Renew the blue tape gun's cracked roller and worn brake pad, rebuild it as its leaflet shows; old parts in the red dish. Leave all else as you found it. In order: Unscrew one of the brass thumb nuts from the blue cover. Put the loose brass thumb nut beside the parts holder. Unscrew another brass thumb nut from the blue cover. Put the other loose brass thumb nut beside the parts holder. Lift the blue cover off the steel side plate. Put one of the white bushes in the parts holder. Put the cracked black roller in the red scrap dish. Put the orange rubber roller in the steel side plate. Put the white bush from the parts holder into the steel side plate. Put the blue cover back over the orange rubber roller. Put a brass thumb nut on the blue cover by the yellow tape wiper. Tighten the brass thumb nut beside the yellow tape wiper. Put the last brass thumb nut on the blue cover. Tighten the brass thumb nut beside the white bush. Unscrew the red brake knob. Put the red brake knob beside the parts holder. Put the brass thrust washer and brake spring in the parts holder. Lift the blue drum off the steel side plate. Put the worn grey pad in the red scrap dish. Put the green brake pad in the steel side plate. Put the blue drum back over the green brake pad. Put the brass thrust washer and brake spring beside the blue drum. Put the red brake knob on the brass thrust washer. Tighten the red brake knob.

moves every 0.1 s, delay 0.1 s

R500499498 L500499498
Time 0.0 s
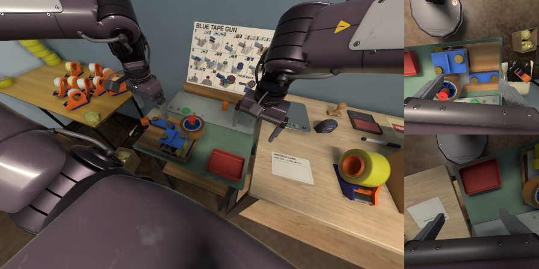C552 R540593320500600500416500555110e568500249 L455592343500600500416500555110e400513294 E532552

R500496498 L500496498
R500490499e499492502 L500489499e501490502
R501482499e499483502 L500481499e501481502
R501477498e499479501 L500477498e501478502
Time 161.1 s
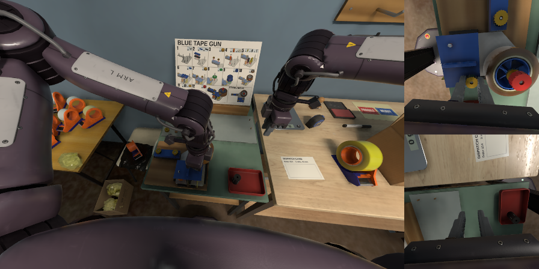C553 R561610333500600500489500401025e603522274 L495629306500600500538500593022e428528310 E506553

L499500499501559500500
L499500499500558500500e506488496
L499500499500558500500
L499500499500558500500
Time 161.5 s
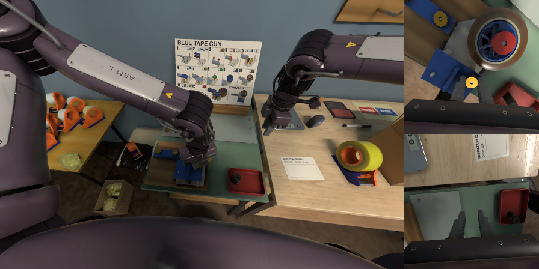C553 R561611333500600500489500401025e603522274 L495629306500600500596500528022e431522308 E506553

L499500499500558500500e506488494
L499500499500559499500
L499500499500559499500
L499500499500559500500e508488493
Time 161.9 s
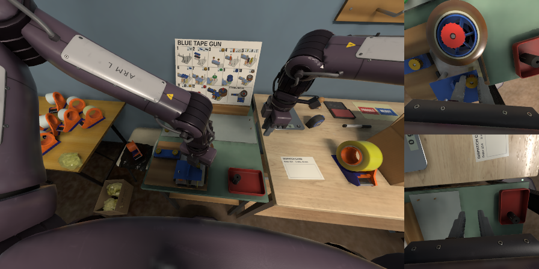C553 R561611333500600500489500401025e603522274 L495629306500600500582500442022e433517305 E506553

L499500499500558500500
L499500499500558500500e509488492
L499500499500559500500
L499500499500559500500
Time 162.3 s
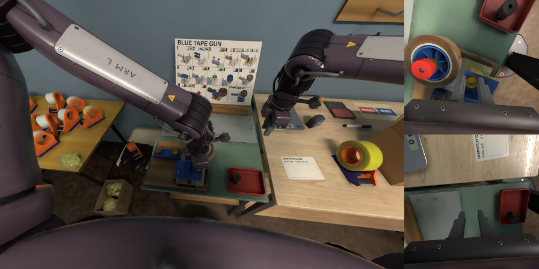C553 R561610333500600500489500401025e603522274 L495629306500600500506500400022e437511302 E506553

L499500499500558500500e511488492
L499500499500558500500
L499500499500558500500
L499500499500559500500e512490490
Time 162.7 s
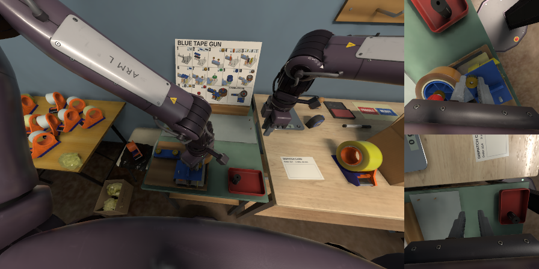C553 R561611333500600500489500401025e603522274 L495629306500600500426500433022e441506298 E506553

L499500499500559500500
L499500499500554500514
L499500499500534500508
hold
